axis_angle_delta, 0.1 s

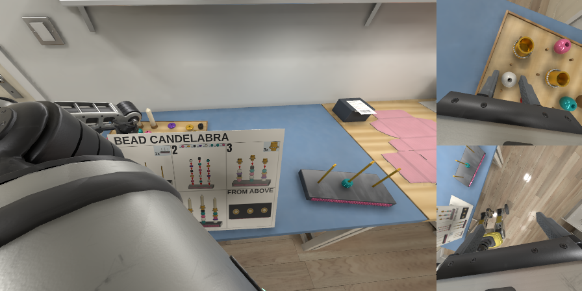R 346 -312 523, 0 0 -100, 0 -100 0, 110. L 121 595 30, -34 25 -90, 60 80 0, 44. Base. Head 44 48. Camera 97 55 517, 48 47 -74, 70 -72 0

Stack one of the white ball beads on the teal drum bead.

right position: 0.0 0.0 0.0
left position: 0.0 0.0 0.0; rotation: -0.49 -0.64 -0.59 0.1; gripper: 2.0
base: 0.0 0.0 0.0
head: -0.1 0.0
